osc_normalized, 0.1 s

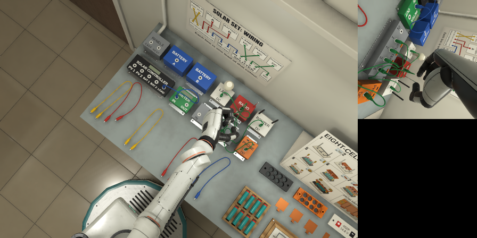R 737 62 166, 71 -49 -51, 43 87 -24, 10, tips 24 44 155, 25 89 156, 9 62 105, -14 57 94, -30 55 85. Base. Camera 441 90 1404, 12 11 -99, 72 -70 1

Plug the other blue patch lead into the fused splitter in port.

[-0.095, -0.040, -0.010, -0.027, 0.089, 0.020, 0.86, 0.000, 0.000, 0.000, 0.000, 0.000, 0.000, 0.000, 0.000, 0.000, 0.000, 0.000, 0.000, 0.000, 0.000, 0.000, 0.000, 0.000, 0.000]
